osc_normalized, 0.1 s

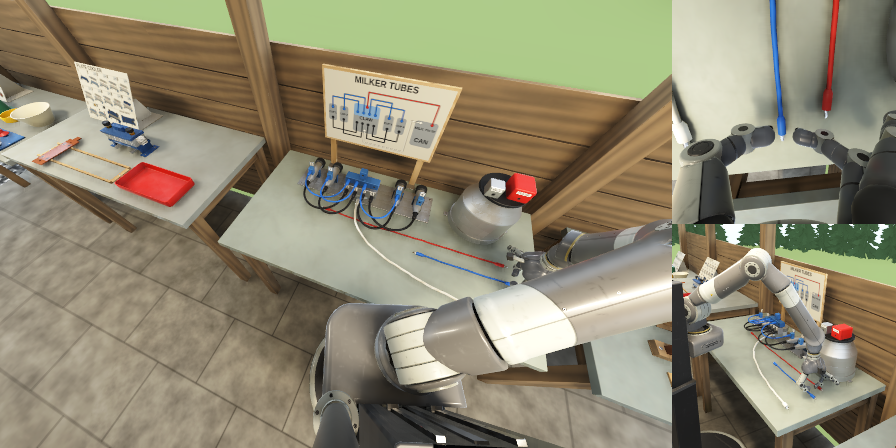R 333 -500 43, 6 -3 -100, 90 -44 7, 21, tips 0 -23 158, 30 125 157, 0 21 160, -30 125 157. Base. Head 2 56. Camera 11 159 864, 56 2 -83, 3 -100 0

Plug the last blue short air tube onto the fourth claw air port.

[-0.001, 0.002, -0.061, 0.001, 0.001, 0.052, 0.72, 0.000, 0.000, 0.000, 0.000, 0.000, 0.000, 0.000, 0.000, 0.000, 0.000, 0.000, 0.000, 0.000, 0.000, 0.000, 0.000, 0.000]
